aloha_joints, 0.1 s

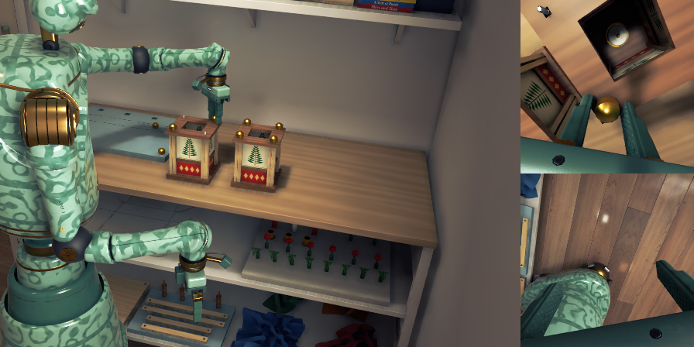R joints 6 -1 11 102 136 123 126, 371 -297 680, 0 0 -100, 0 -100 0, 110. L joints 83 41 -67 87 123 -127 -75, 549 255 972, 0 0 -100, -30 95 0, 35. Torso joints 306. Base. Camera 180 -1328 1625, 29 84 -47, 95 -29 6
[1.450, 0.716, -1.174, 1.521, 2.139, -2.214, -1.308, 0.31, 0.102, -0.024, 0.197, 1.781, 2.381, 2.149, 2.195, 1.00, 0.306, 0.000, 0.000, 0.000]

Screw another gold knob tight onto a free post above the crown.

[1.508, 0.734, -1.265, 1.525, 2.141, -2.134, -0.870, 0.31, 0.102, -0.024, 0.197, 1.780, 2.381, 2.149, 2.195, 1.00, 0.306, 0.000, 0.000, 0.000]
